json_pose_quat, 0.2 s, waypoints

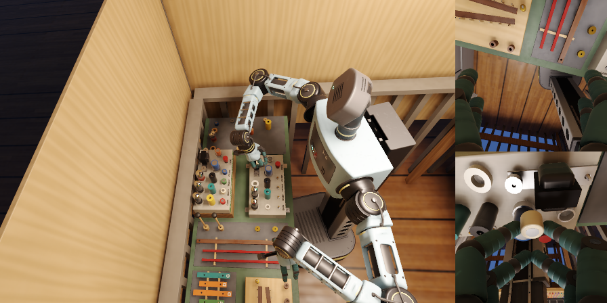R 301 -164 967, -38 12 -92, -31 -95 0, 19, tips 19 -16 131, 19 19 131, -19 6 127, -19 -6 127. L 340 300 1119, 0 0 -100, 0 -100 0, 112, tips 19 66 131, 19 -66 131, -19 -66 131, -19 66 131. Base. Camera 447 482 2176, 0 -53 -85, -97 19 -12
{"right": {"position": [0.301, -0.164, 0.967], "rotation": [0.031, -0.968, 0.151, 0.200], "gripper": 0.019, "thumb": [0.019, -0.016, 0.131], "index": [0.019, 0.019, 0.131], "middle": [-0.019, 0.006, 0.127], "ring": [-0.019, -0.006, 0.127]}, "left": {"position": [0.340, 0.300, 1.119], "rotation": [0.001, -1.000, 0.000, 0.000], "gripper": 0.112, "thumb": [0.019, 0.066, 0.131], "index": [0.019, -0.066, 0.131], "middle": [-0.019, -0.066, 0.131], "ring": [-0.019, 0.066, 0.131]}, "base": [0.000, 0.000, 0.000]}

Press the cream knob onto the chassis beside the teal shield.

{"right": {"position": [0.275, -0.078, 0.975], "rotation": [0.062, -0.939, 0.273, 0.199], "gripper": 0.004, "thumb": [0.019, -0.007, 0.127], "index": [0.019, 0.003, 0.126], "middle": [-0.019, 0.001, 0.125], "ring": [-0.019, -0.001, 0.125]}, "left": {"rotation": [0.001, -1.000, 0.000, 0.001]}}
